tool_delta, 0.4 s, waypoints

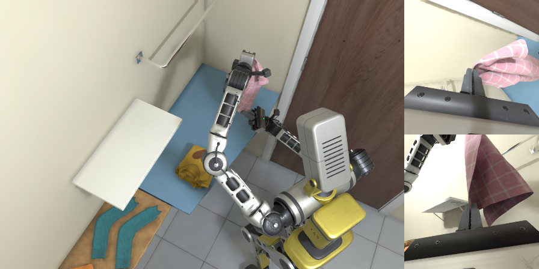R 185 1350 911, -77 -64 5, 6 0 100, 2. L 180 1040 946, 29 42 86, -15 91 -39, 2. Base. Camera 1554, 0 86 50, 100 0 0

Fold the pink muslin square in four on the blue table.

R500500500500500500499 L500500500500500500498 B500500500
